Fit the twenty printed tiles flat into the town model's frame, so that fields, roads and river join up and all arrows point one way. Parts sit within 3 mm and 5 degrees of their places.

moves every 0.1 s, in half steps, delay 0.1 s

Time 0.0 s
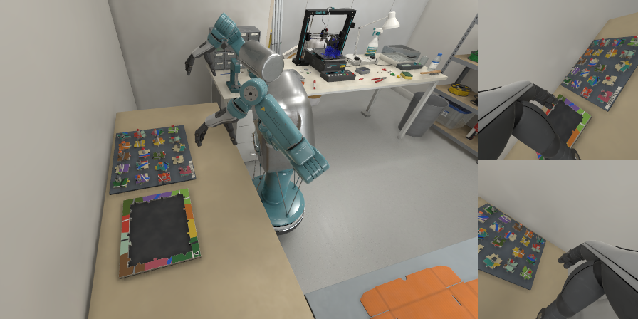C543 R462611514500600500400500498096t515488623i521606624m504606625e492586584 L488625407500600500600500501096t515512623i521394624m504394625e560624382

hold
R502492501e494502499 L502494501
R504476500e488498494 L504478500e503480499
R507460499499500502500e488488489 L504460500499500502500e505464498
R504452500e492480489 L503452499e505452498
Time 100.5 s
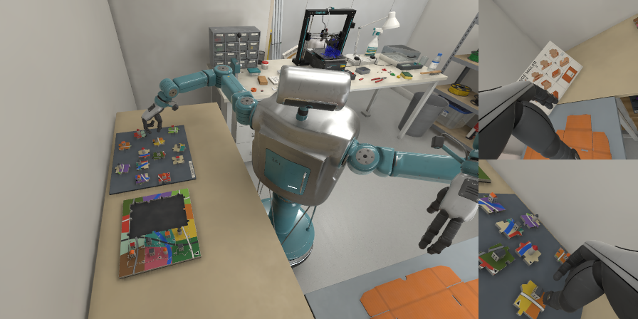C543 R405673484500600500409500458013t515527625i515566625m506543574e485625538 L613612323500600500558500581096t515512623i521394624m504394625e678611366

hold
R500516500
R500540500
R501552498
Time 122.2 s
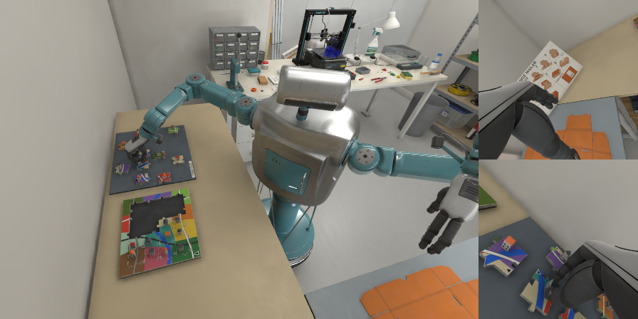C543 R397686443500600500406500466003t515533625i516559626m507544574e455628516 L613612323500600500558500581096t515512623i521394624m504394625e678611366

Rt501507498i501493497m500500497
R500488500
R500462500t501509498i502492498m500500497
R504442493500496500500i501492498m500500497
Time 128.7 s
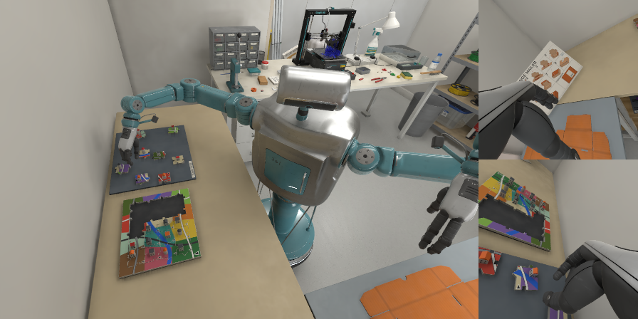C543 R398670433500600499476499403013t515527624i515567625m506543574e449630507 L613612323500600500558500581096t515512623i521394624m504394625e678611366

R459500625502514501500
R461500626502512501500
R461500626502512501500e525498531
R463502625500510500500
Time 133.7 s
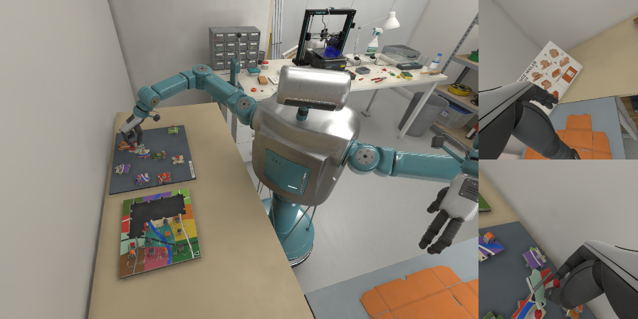C543 R394670452500600500410500455004t516533624i516559625m506545565e461620522 L614612323500600500558500581096t515512623i521394624m504394625e678611366

R536498377497548501500
R538500378497548501500e428570381
R538500378500548500500e438566358
R538498378500548500500e451554340
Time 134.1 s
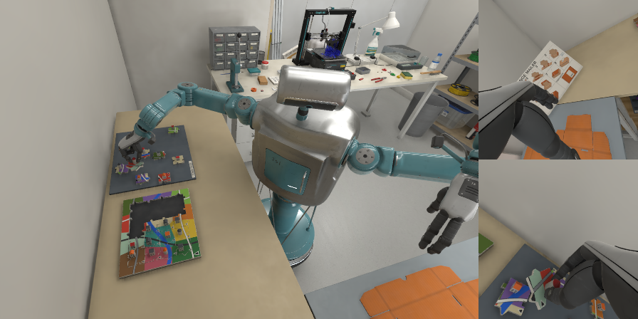C543 R402670422500600499400499493004t516533624i516559625m506545565e444635495 L613612323500600500558500581096t515512623i521394624m504394625e678611366

R538502378500548500500e469544332
R540502377500548500500e490526331
R543502376500546500500e504486338
R540502377502546501500e517448347
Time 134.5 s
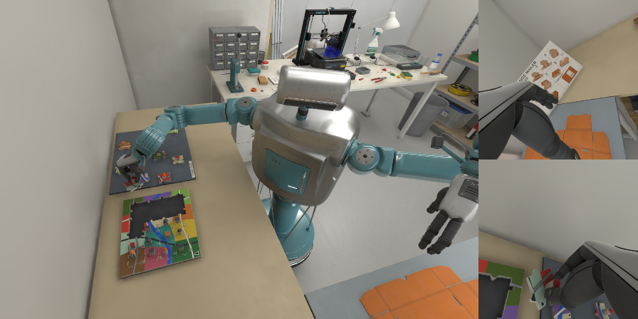C543 R410670396500600499404500529004t516533624i516559625m506545565e440640460 L613612323500600500558500581096t515512623i521394624m504394625e678611366

R538500378502546501500e535434347
R535502388499544502500e552448354
R532508402499538502500e565466367
R525518416499534502500e575486383
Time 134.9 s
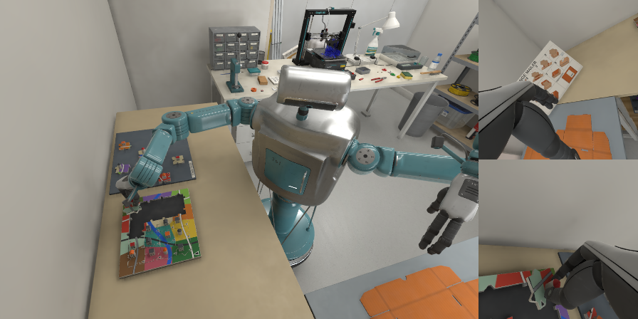C543 R418671372499600501418499557004t516533624i516559625m506545565e450629429 L614612323500600500558500581096t515512623i521394624m504394625e678611366

R519534436497528501500
R513550457498520499500
R505554482500510500500
R502544496
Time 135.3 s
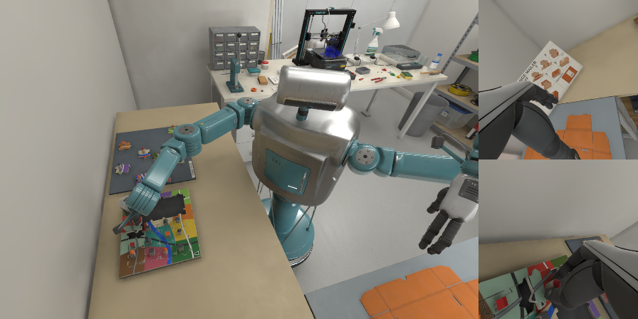C543 R421680362499600500428499569004t516533624i516559625m506545564e463632413 L613612323500600500558500581096t515512623i521394624m504394625e677611366

R500524500
hold
R500500500
hold
hold
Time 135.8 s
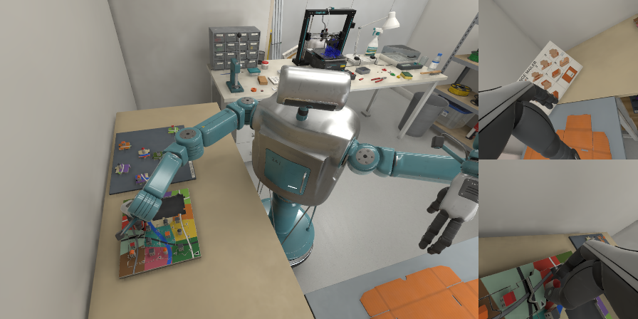C543 R421683362499600500428499569004t516533624i516559625m506545565e463634414 L613612323500600500558500581096t515512623i521394624m504394625e677611366

R500500500498500499500
R500502500496500498500
R499506502
R499510502
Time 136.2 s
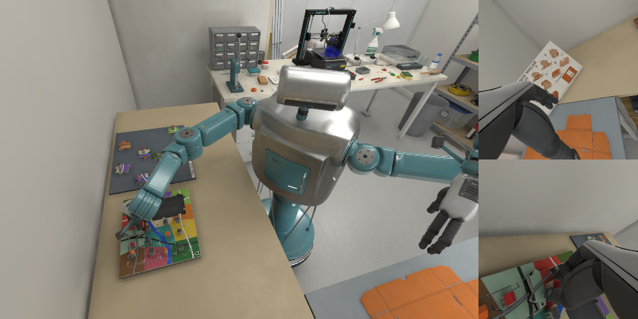C543 R421683362499600499428500569004t516533624i516559625m506545564e462634415 L613612323500600500558500581096t515512623i521394624m504394625e677611366

R501512498
R501512498
R501512498
hold
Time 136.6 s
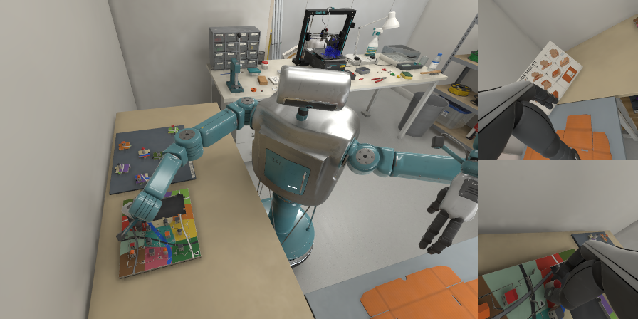C543 R421685362499600499428500569004t515533624i516559625m506545564e462635414 L614612323500600500558500581096t515512623i521394624m504394625e677611366

R500500500
hold
hold
hold
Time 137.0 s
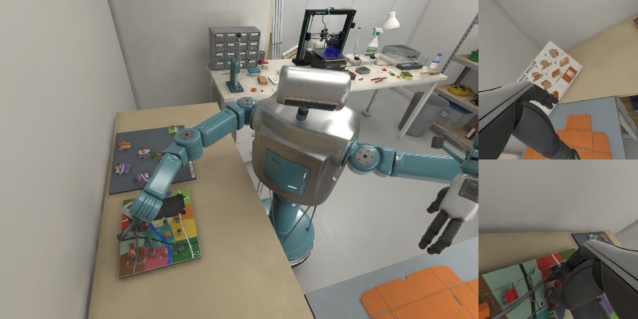C543 R421686362499600499428500569004t515533624i516558625m506545564e462635415 L613612323500600500558500581096t515512623i521394624m504394625e677611366

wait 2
R498490499
R498480499
R500484500
hold
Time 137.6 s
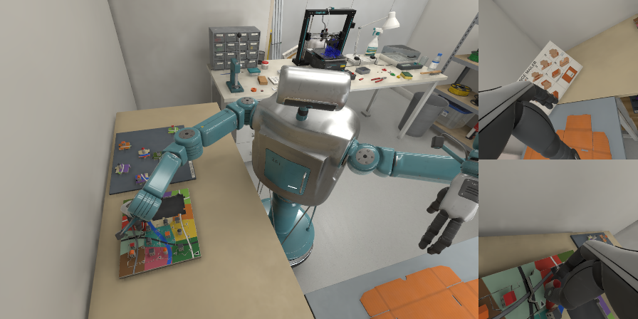C543 R421683362499600498428501569004t516533624i516558625m506545564e462634414 L613612323500600500558500581096t515512623i521394624m504394625e677611366

hold
R500500500
R500500500501500498500
R500500500502498496500
R498502499500498496500
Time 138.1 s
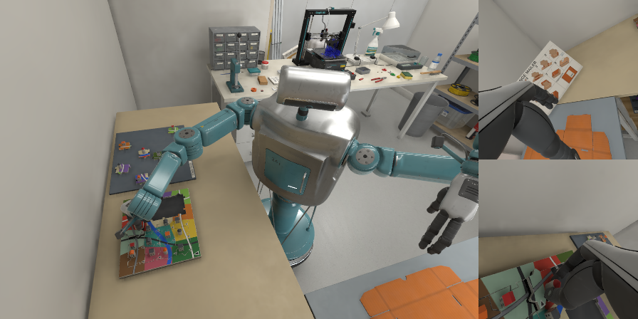C543 R421683362500600499428501569004t516533624i516558625m506545564e462634414 L613612323500600500558500581096t515512623i521394624m504394625e677611366

R498506499
R500510500
R500512500
R500512500
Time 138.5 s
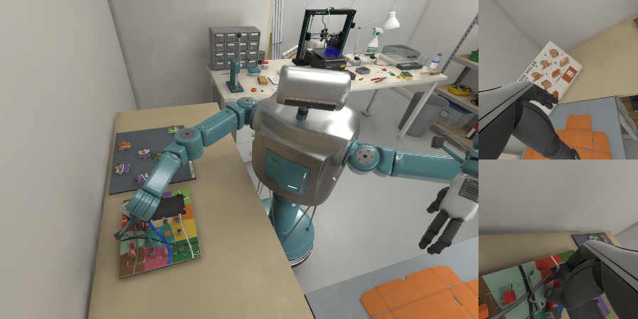C543 R421684362502600499427502569004t516533624i516558625m506545564e462635414 L613612323500600500558500581096t515512623i521394624m504394625e677611366

R500510500
R500506500
hold
hold
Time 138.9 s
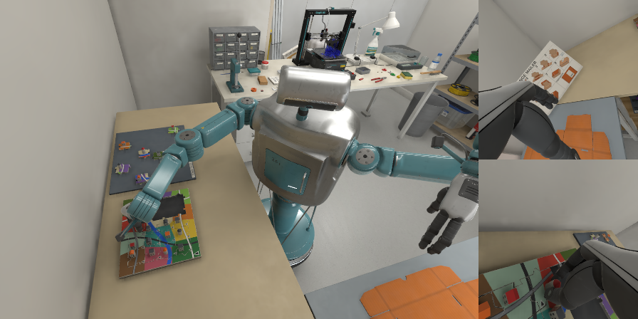C543 R421686362502600499427502569004t516533624i516558625m506545564e462635414 L613612323500600500558500581096t515512623i521394624m504394625e677611366

R500502500t501506498i501496499
Rt500502500i500498500
Rt500499500i500501500
Rt500499500
R500500500t500498500i500502500
R500496500t500498500i499502500
R500474500t500495500i499506500m500500501
R498452504500498500500t500497500m500500502
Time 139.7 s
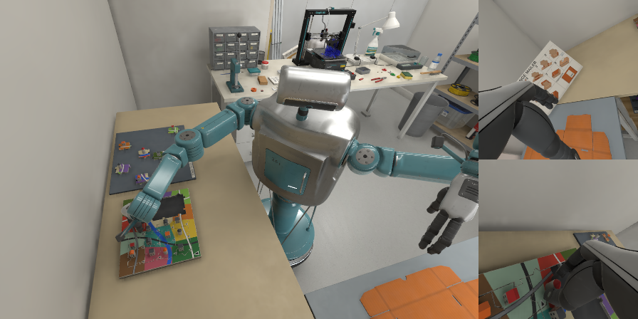C543 R421686362502600499427502569008t515530625i515561626m506545564e462635414 L613612323500600500558500581096t515512623i521394624m504394625e677611366

R490434520500492500500m500497505
R479432541500484500500m500498505
R464450571500476500500m500500503e424468601
R455474596502468501500m500500502e420462630
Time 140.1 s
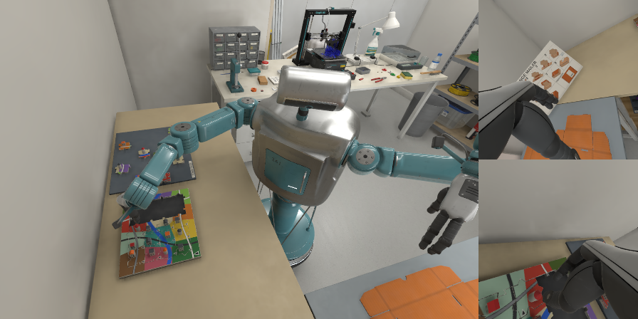C543 R419674366502600499423502564012t515527624i515566626m506542569e456630421 L614612323500600500558500581096t515512623i521394624m504394625e677611366

R450492611503466499500m500500502e431472640
R449498613501468498500m500500502e448490642
R449500613500470500500m500500502e464502641
R448500615500468500500m500500502e478504635
